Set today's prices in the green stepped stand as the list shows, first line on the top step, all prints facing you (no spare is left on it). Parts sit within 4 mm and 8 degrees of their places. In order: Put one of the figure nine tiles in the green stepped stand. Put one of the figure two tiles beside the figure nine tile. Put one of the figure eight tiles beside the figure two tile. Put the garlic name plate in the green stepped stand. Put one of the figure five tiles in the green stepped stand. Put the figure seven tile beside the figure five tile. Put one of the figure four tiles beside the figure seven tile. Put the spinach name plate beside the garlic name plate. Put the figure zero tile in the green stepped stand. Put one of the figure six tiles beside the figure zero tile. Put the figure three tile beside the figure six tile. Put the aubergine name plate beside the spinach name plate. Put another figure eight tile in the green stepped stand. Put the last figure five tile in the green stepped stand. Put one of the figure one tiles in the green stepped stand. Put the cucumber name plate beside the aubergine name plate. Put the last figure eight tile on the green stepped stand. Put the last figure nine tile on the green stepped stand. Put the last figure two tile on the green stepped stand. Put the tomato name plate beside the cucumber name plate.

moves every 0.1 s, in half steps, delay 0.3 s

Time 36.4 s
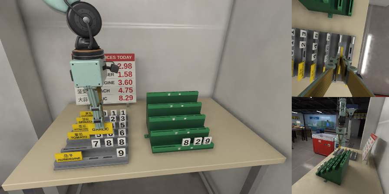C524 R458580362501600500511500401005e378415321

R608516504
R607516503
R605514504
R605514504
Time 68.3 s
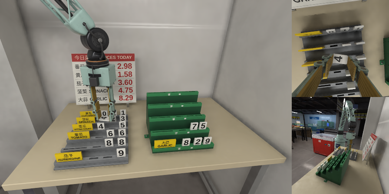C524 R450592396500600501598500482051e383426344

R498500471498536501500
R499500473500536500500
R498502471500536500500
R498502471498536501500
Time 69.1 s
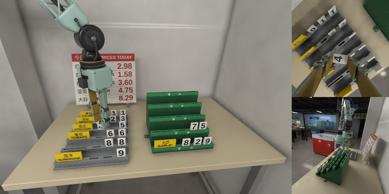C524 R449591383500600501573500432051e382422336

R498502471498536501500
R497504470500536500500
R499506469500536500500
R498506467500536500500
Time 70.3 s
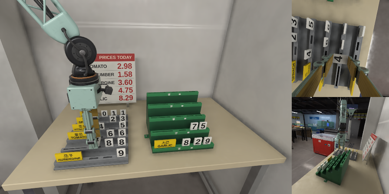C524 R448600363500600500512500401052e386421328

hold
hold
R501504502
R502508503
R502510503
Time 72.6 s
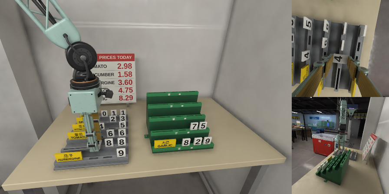C524 R448602364500600500511500401051e387422329

R501492502485470502500
R501494502485468502500
R501494502483468503500
R501494502483468503500
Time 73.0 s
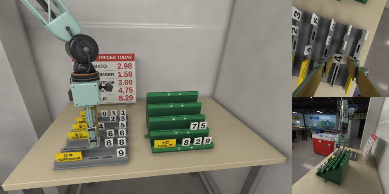C524 R448598364501600493529493404050e385422331

R499494503483468503500
R499492503484470504500
R499494503483470507500
R500496500483470507500
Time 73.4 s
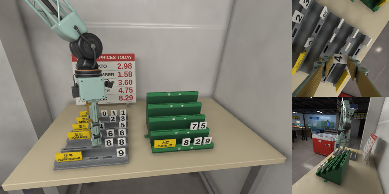C524 R448597364501598482551484416050e384423336

R501496502483470507500
R500494504483470507500
R500496504484470509500
R500496504483470510500
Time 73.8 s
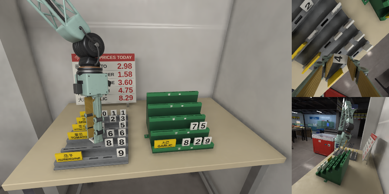C524 R448595365503596471571478433050e384426342

R500498504483472511500
R498498505483472511500
R498496505483472511500
R498496505482472512500
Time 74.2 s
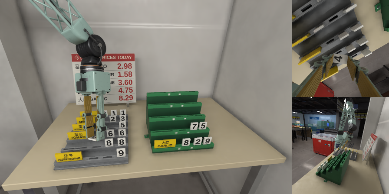C524 R448594365504592461586477454050e384429348

R500500504483472514500
R501500506483474514500
R499500507483474514500
R500502509484474516500
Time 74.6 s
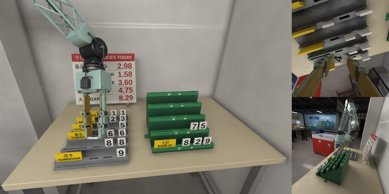C524 R448593366505587451595481476050e385433354

R499506507482474517500
R498510505484476516500
R500514504490486510500
R501516502
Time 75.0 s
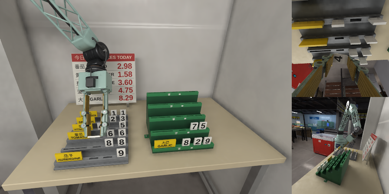C524 R448593368506581442600491498050e386438361

R501514502
hold
hold
hold
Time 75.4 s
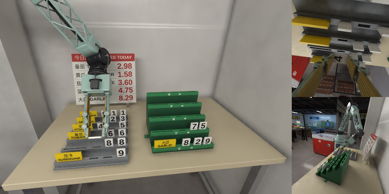C524 R448596369506577436600500510050e388443366

R499494498507510492500
R500492496515522485500
R499490494518528483500
R500492496519528485500
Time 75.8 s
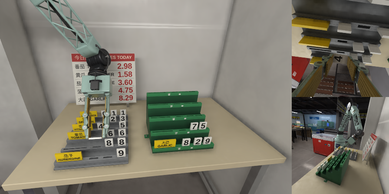C524 R448597369506577437600500510050e388443367

R501492497519528485500
R500494496519530485500
R501494497517530486500
R501494497518530488500
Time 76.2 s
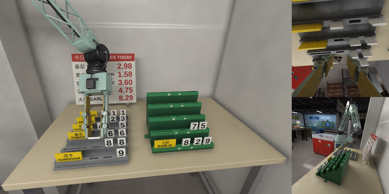C524 R448595368505583444599487490050e386437360

R501494497517530489500
R500492496517530489500
R501494497517530490500
R500496496517530490500
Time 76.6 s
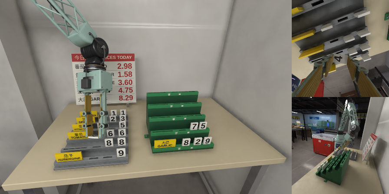C524 R448594368504589455592479466050e385432353

R500496496518532492500
R501494497517532493500
R500494496517532493500
R500494496518532495500
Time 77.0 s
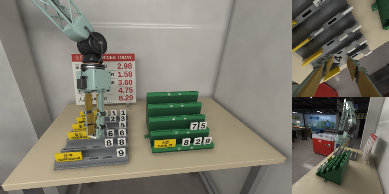C524 R448593367502594465579477443050e384427345

R500496496516532496500
R500496496515534498500
R502496495517534497500
R501498493517532497500
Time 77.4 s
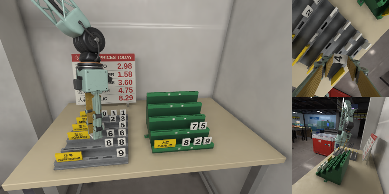C524 R448592366500597477561482423050e382423338

R501500493515532498500
R501504493514534501500
R502506495514534501500
R500512496514530501500
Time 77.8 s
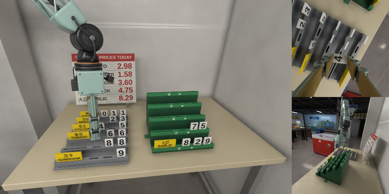C524 R448591365498599489538490408050e382420331

R500526496510518501500
R500538496
R501538497
R499528498
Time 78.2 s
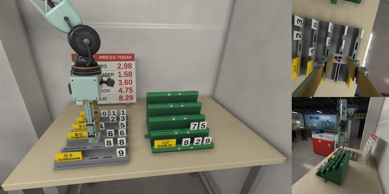C524 R448593364496600500514500401050e384419326

hold
R498504501
hold
hold
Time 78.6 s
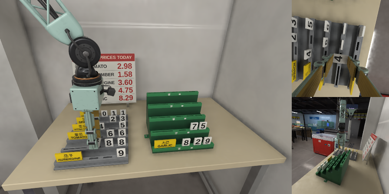C524 R448600363496600502512502401050e388422327

hold
R501504502499500498500
R501508502
R500510500
